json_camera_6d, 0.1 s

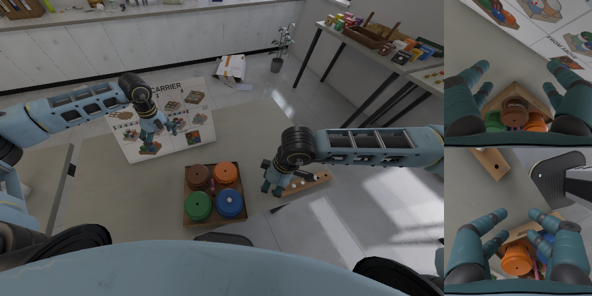R 163 119 515, -1 56 83, -35 78 -53, 28, tips 19 -22 131, 19 22 131, -19 22 131, -19 -22 131. L -236 -39 599, 0 55 83, 63 -64 43, 79, tips 19 48 131, 19 -47 131, -19 -48 131, -19 48 131. Base. Head 6 56. Camera 629, 0 -55 -83
{"right": {"position": [0.163, 0.119, 0.515], "rotation": [0.937, 0.294, -0.188, -0.349, 0.776, -0.525], "gripper": 0.028, "thumb": [0.019, -0.022, 0.131], "index": [0.019, 0.022, 0.131], "middle": [-0.019, 0.022, 0.131], "ring": [-0.019, -0.022, 0.131]}, "left": {"position": [-0.236, -0.039, 0.599], "rotation": [-0.773, -0.527, 0.353, 0.634, -0.644, 0.428], "gripper": 0.079, "thumb": [0.019, 0.048, 0.131], "index": [0.019, -0.047, 0.131], "middle": [-0.019, -0.048, 0.131], "ring": [-0.019, 0.048, 0.131]}, "base": [0.000, 0.000, 0.000], "head": [0.100, 0.980]}

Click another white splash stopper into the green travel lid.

{"right": {"position": [0.229, 0.113, 0.537], "rotation": [0.966, 0.213, -0.145, -0.258, 0.801, -0.540], "gripper": 0.028, "thumb": [0.019, -0.022, 0.131], "index": [0.019, 0.022, 0.131], "middle": [-0.019, 0.022, 0.132], "ring": [-0.019, -0.022, 0.132]}, "left": {"position": [-0.236, -0.039, 0.599], "rotation": [-0.773, -0.527, 0.352, 0.634, -0.644, 0.428], "gripper": 0.079, "thumb": [0.019, 0.048, 0.131], "index": [0.019, -0.048, 0.131], "middle": [-0.019, -0.049, 0.131], "ring": [-0.019, 0.048, 0.131]}, "base": [0.000, 0.000, 0.000], "head": [0.100, 0.980]}
